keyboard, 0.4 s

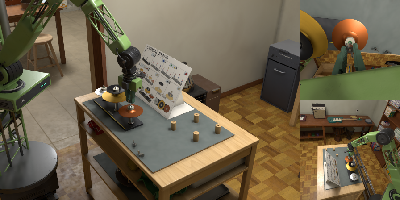R -94 896 1522, 0 100 1, 81 0 -59, 18. Base. Camera 1805, 0 50 87, 100 0 0

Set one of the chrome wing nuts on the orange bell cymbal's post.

> f3 q1 x8
